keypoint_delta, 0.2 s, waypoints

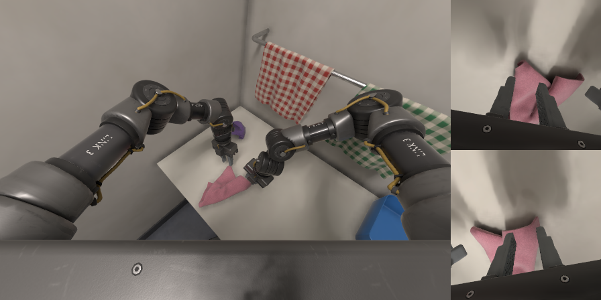R 114 685 307, -16 97 17, 68 24 -70, 30. L 10 682 396, 14 97 -21, 75 -24 -61, 31. Base. Head 0 56. Camera 759, 0 83 56, 100 0 0

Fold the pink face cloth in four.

R500501498 L502503501495501497501500504 B500500500
